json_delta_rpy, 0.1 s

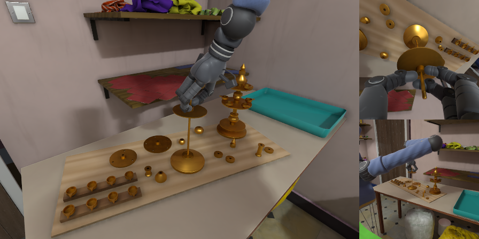R 697 -178 239, 39 19 -90, -20 97 12, 1, tips 0 -15 161, 15 20 163, -15 -3 156. Camera 282 136 478, 73 -48 -49, -55 -84 2

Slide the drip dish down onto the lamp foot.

{"arm": {"position": {"x": 0.3, "y": -0.3, "z": -17.6}}}
